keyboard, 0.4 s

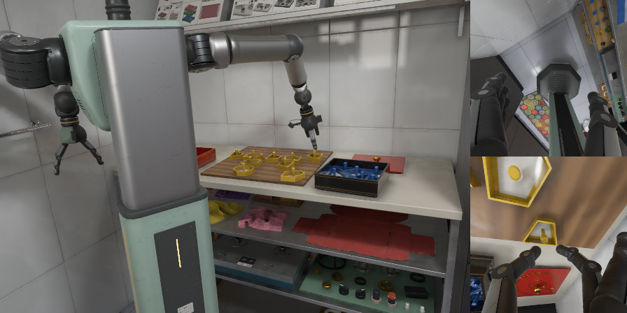R 343 406 1566, 23 97 9, 16 -12 98, 24, tips 0 -21 145, 23 102 129, 0 20 147, -23 102 129. L -593 329 1201, 0 100 0, 87 0 50, 126, tips 0 76 145, 23 -74 147, 0 -74 147, -23 -74 147. Base. Camera 495, -2 27 96, 100 7 0

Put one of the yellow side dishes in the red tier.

R> a2 f16 s4
